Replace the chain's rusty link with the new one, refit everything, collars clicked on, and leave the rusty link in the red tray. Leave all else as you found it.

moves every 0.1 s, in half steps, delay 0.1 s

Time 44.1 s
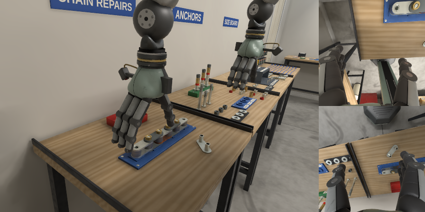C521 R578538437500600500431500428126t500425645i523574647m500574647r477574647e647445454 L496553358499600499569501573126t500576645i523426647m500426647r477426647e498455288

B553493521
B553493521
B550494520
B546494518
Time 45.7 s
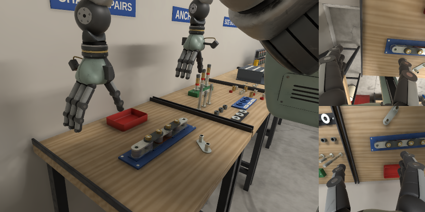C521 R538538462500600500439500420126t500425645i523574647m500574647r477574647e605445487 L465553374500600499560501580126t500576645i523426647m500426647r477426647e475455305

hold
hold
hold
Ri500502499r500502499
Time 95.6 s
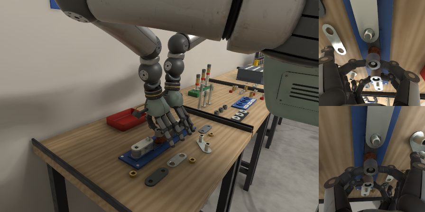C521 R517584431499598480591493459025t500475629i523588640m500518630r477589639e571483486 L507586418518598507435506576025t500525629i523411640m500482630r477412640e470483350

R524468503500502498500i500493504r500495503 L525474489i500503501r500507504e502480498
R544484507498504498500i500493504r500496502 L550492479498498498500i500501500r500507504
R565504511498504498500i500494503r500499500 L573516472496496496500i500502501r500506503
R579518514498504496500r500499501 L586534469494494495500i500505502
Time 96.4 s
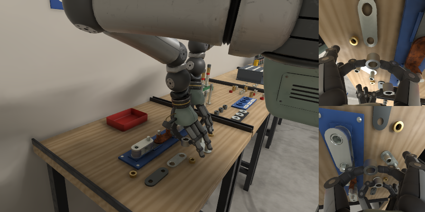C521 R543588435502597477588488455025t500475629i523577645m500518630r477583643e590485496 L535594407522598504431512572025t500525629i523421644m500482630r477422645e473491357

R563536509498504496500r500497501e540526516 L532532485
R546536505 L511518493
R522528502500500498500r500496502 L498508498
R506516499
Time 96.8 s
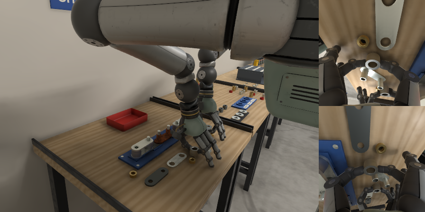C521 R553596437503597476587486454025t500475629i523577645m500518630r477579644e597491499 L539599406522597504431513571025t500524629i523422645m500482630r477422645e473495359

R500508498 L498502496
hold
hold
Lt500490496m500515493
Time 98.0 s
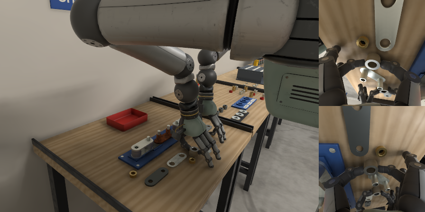C521 R553597437503597476587486454025t500476629i523577645m500519630r477578645e596491499 L539599405522597504431513571034t500529629i523419643m500477630r477420644e473495359

L500472500t500503500i500486492m500494500r500482489
L492466503498492502500t500499500i500487491r500486491
L481464506496482502500i500489492r500489492
L471472509496474504500i500492493m500501501
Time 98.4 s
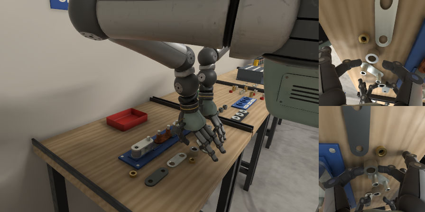C521 R553597437503597476587486454025t500476629i523577645m500519630r477578645e596491499 L537592406521598504426513566043t500531629i523403634m500471630r477401632e473491357

L462480514494470503500i500495496r500497497e497478492
L460482516494466503500r500499499
L460484516494464503500r500499499
L460484514494466503500r500496496
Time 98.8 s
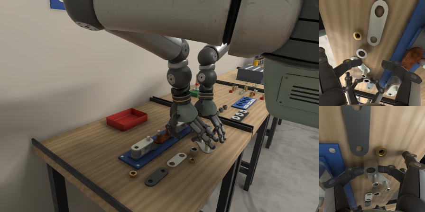C521 R553597437503597476587486454025t500476629i523577645m500519630r477578645e596491499 L528588410518598504412514545041t500530629i523398629m500472631r477400632e472487355

L458484516493466505500r500497497
L460484514493466505500r500497497
L460484514494466503500r500498498
L460486514494466503500
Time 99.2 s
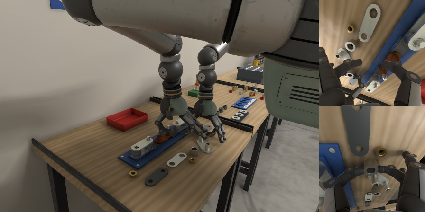C521 R553597437503597476587486454025t500476629i523577645m500519630r477578645e596491499 L519585413514599504403513520041t500530629i523398629m500472631r477400631e472485354

L460488516494466503500
L460500516493466505500
L462512514493466505500
L471524511496474504500
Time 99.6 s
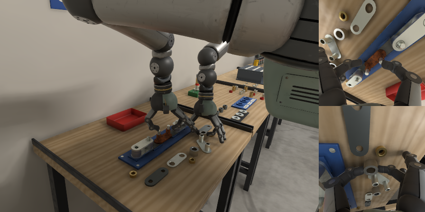C521 R553597437503597476587486454025t500476629i523577645m500519630r477578645e596491499 L510585417510599502401510494041t500530629i523398629m500472631r477400632e472486355

L479526506498484502500e505512511
L490518501500492502500
hold
hold
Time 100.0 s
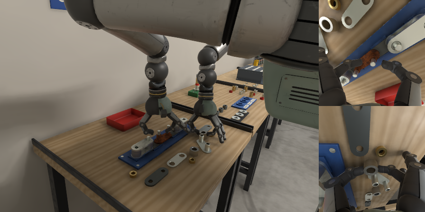C521 R553597437503597476587486454025t500476629i523577645m500519630r477578645e596491499 L507589418509600501401509486041t500530629i523398629m500472631r477400632e472487356

L502498498500500500500
L502500498t500498500m500502500
L502514500t500494500m500505500
L502528500500500498500m500505500
L502522498m500505500
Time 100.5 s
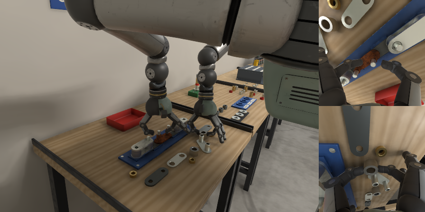C521 R553597437503597476587486454025t500476629i523577645m500519630r477578645e596491499 L507591418509600501401509486036t500528629i523398629m500474631r477400632e472489357

Lt500497500m500505500
Lm500505500
Lt500497500m500505500
Lt500497500m500505500
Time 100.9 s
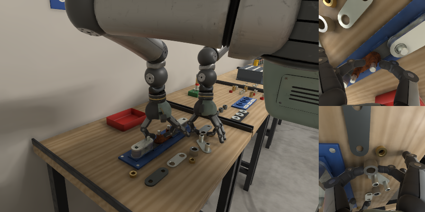C521 R553597437503597476587486454025t500476629i523577645m500519630r477578645e596491499 L507593418510600501401510486026t500524629i523398629m500480631r477400632e472490357

L500498498t500496500m500505500
Lt500496500m500505500
Lt500496499m500505500
Lt500496499m500505500
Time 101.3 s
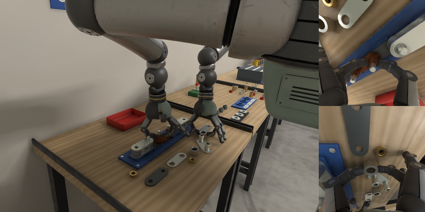C521 R553597437503597476587486454025t500476629i523577645m500519630r477578645e596491499 L507593418510600501401510486017t500521630i523398629m500486631r477400632e472490357

Lt500501499m500505500
Lt500493495i500502502m500512492r500498499
Lt500484490i500505504m500523482r500501501
Lt500478485i500506505m500529473r500505504
Lt500479486i500506505m500529475r500506505
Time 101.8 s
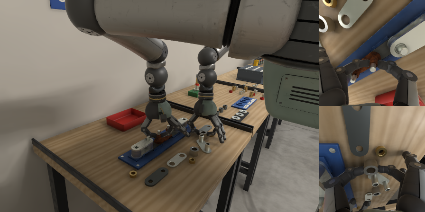C521 R553597437503597476587486454025t500476629i523577645m500519630r477578645e596491499 L507593418510600501401510486012t500519628i523401632m500490630r477400632e472490357

Lt500477486i500506505m500531475r500507505
Li500506505r500506505
L502490498i500506504m500531474r500506504
L502480498m500532473r500506504
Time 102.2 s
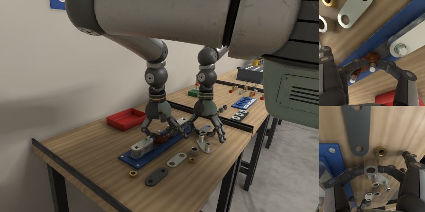C521 R553597437503597476587486454025t500476629i523577645m500519630r477578645e596491499 L507593418510600501401510486011t500518629i523408638m500489631r477408638e472490357

L502466498i500503502
L502452496i500505503m500532472r500504502
L502446496
L500448500t500478484i500503502r500502501
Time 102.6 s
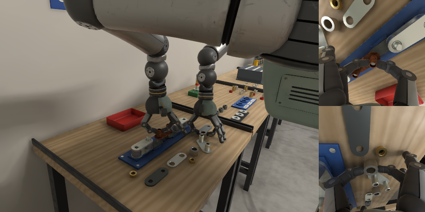C521 R553597437503597476587486454025t500476629i523577645m500519630r477578645e596491499 L507585418510600501401510486011t500518629i523413641m500489631r477414642e472485355

L484458518500496498500i500502501r500504502
L464474536500492496500
L448490553500490496500e510494523
L439502564502488496500i500501501r500503501e515500534
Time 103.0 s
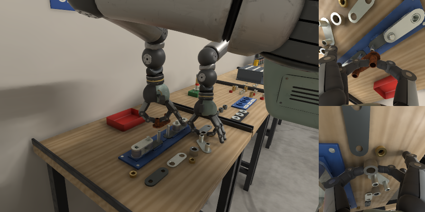C521 R553597437503597476587486454025t500476629i523577645m500519630r477578645e596491499 L502578424511599502402512482011t500518629i523416643m500489631r477418643e473482357

L436506570503486494500
R502498498 L436508568503486494500
L436508568502486496500i500497498r500502501
L437508566502486496500
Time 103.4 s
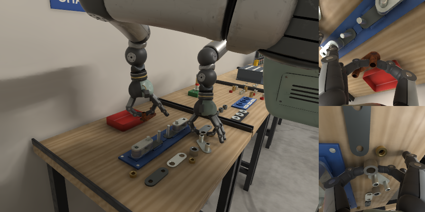C521 R553597437503597476587486454025t500476629i523577645m500518630r477578645e596491499 L488580439515599504405516472011t500518629i523416643m500489631r477421644e478485367

L437508566504486496500
L439510564504486496500i500500499e562524575
L453514547502488496500e561524571
L471514529502492500500i500503501e549530551
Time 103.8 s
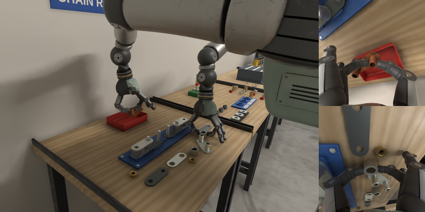C521 R553597437503597476587486454025t500476629i523577645m500519630r477578645e596491499 L474583453519598507409520463011t500518629i523414642m500489631r477422645e490489382

L487508511i500506503e529526529
L496502500e513510513
Li500506503
L501496494502500500500
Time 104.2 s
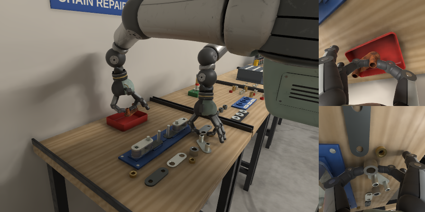C521 R553597437503597476587486454025t500476629i523577645m500518630r477578645e596491499 L472585456518598507410520461011t500518629i523420644m500489631r477422645e493492386

hold
hold
L502498496
hold
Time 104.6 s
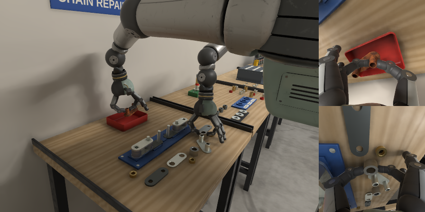C521 R553597437503597476587486454025t500476629i523577645m500519630r477578645e596491499 L472585456518598508410520461011t500518629i523422645m500489631r477422645e492492385

L501506494
L501520492
L501534492
L501540490500498500500
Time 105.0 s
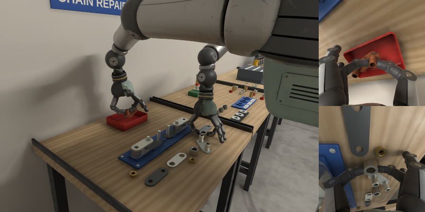C521 R553597437503597476587486454025t500476629i523577645m500518630r477578645e596491499 L471588456518598508410520461011t500518629i523422645m500489631r477422645e493495385

L501536490
L501524492
L502510496
hold
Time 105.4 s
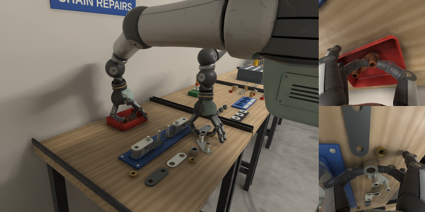C521 R553597437503597476587486454025t500476629i523577645m500518630r477578645e596491499 L471595455518598508410520460011t500518629i523422645m500489631r477422645e494498386

hold
hold
Rt500507497m500489496 Lt500488494m500519488
Rt500499500m500499500 L503500494t500500501m500501500
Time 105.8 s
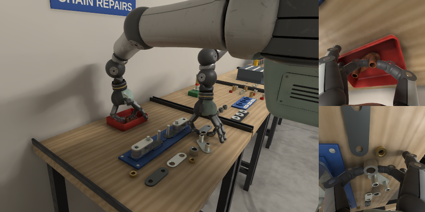C521 R553597437503597476587486454025t500476629i523577645m500519630r477578645e596491499 L471595455518598508410519460011t500518629i523422645m500489631r477422645e494498386

R500496498m500501500 Lt500501500
Rt500499500 Lm500500499
Rt500499500m500500499 Lt500501500m500501499
Rm500500499 Lt500502500m500500499
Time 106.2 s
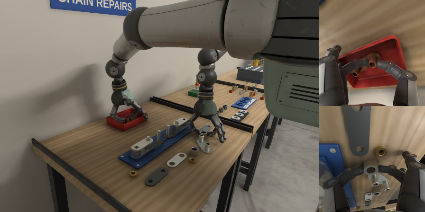C521 R553597437503597476587486454029t500474629i523577645m500521631r477578645e596491499 L471595455518598508410520461015t500519629i523422645m500487632r477422645e493498386

Rt500495500i500502499m500504499r500502499 Lt500505500i500498499m500496499r500498499
Rt500491499i500512494m500511499r500513493 L502494496t500508499i500487493m500490498r500487493
Rt500490503i500517491m500513502r500514492 L502474496t500510499i500484491m500487498r500484491
R500496496t500494502i500516490m500509502r500514492 L505456492500502500500t500510501i500484490m500488499r500484490
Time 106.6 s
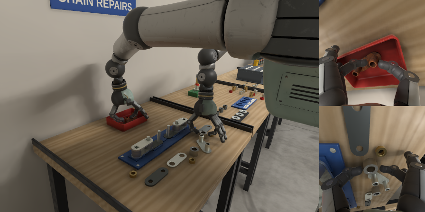C521 R553597437503597476587486454044t500467629i523587640m500529630r477587641e596491499 L471593456518598508410520461030t500526629i523412640m500479630r477412640e493497386

R501486492502496500500t500498501i500512491r500513491 L517456474502510500500t500508500i500487491m500491500r500487491
R499476488504490502500i500509493r500511492 L535466453504522502500t500504500i500490493r500491493
R496476477506482505500t500501500i500507495 L545478438506530503500t500501500i500494495r500494495
R495484471510474505500i500504497r500504496 L553488433508534503500
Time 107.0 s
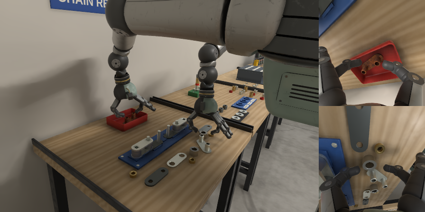C521 R553593435503598479591488460051t500465630i523601630m500533632r477600632e594488498 L477586448518598508405519474045t500532628i523399631m500470630r477399631e482489373

R497490470510468505500 L558496432508536503500i500498498r500498498e461478435
R497490470510468505500r500504497 L560496432506536501500
R497490470510470505500 L558496432506536501500i500497497
R497492472512468505500r500503497 L556498432506536503500
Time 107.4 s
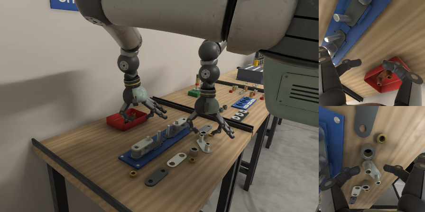C521 R552591429504599487598494482050t500465631i523602630m500533632r477602630e583486493 L490586433518598508402518501045t500532629i523400631m500470630r477398629e474485359

R497492470512468505500 L558498430506536503500
R497490470510468505500e451484469 L558498430506536503500
R497490470510470505500e450484462 L556500432506536503500
R497494472510470505500e453488465 L556504432506536503500
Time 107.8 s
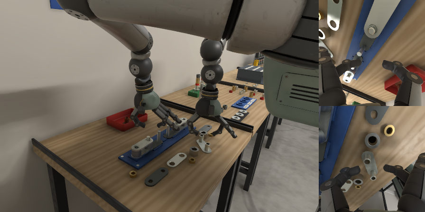C521 R551589423502600496600498505050t500465631i523602630m500533632r477603629e572483486 L502586418518598508405515529045t500532629i523400631m500470630r477397629e470483349

R498502478508476505500 L555506434506536503500
R502510484504484502500 L555506434506536503500e493496473
R503508490 L557508434506536503500e494496477
L557508434506534503500e494502477
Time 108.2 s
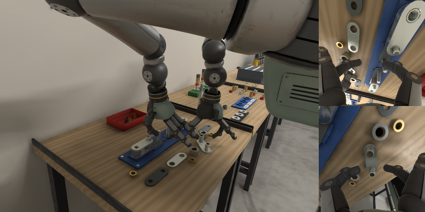C521 R551591420500600499598500518050t500465631i523602630m500533632r477603629e566483481 L514587404518598508417511554045t500532629i523400631m500470630r477397629e468482342

L557506434506534503500e496504481
L553508435506534503500e496506485
L542514450504528500500
L530518465502518500500
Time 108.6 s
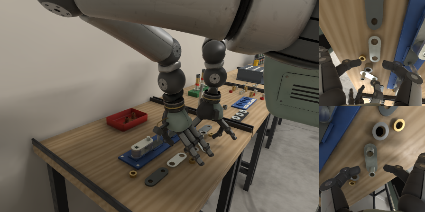C521 R551590420500600499598500518050t500465631i523602630m500533632r477603629e566483481 L525589391518598508432507573045t500532629i523400631m500470630r477397629e467483339

L518512482500510500500
L507502495
R502500500
hold
hold
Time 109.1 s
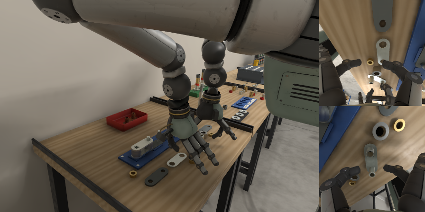C521 R551591420500600499598500518050t500465631i523602630m500533632r477603629e566483481 L527591389518598507435507576045t500532629i523400631m500470630r477397629e467485339

hold
R502498500 L502500500
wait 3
R504528500502500500500t500503499m500496499
R504552500t500505499m500495499
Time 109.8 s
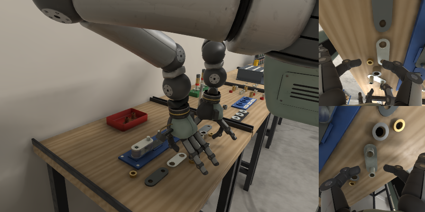C521 R551591420500600499598500518050t500465631i523602630m500533632r477603629e565485481 L527591389518598507435507576045t500532629i523400631m500470630r477397629e467485339

R504546500502500502500
R502526500t500503499m500496499
Rm500495500
R502502498t500504499m500495500
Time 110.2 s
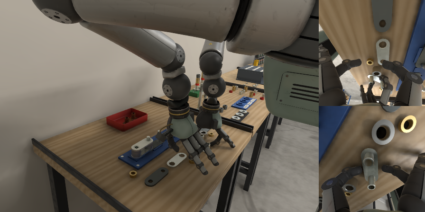C521 R551600420500600500598500518040t500470629i523602630m500528630r477603629e564491481 L527591389518598507435507576045t500532629i523400631m500470630r477397629e467485339

Rt500506500m500495500
Rm500495500
Rt500499500m500496501
Rm500496501
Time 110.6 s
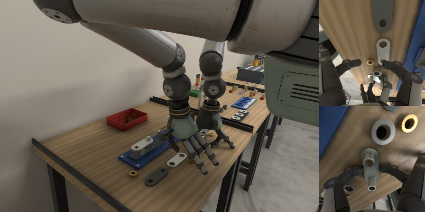C521 R551600420500600500598500518031t500474629i523602629m500522630r477603629e564491481 L527591389518598507435507576045t500532629i523400631m500470630r477397629e467485339

Rt500502499m500495499r500499501
Ri500498501r500497503
Rt500505499i500498502m500495498r500496504
Ri500498502r500495504
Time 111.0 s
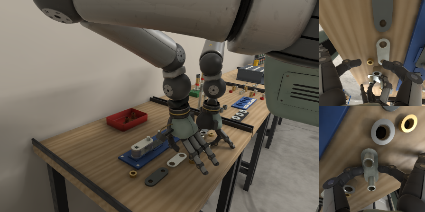C521 R551600420500600500598500518029t500473628i523602630m500520630r477602630e564491481 L527591389518598507435507576045t500532629i523400631m500470630r477397629e467485339

Ri500495504r500498502
R502498500i500498502
R502492500r500497502
R502486500t500504499i500498502m500495499r500498501
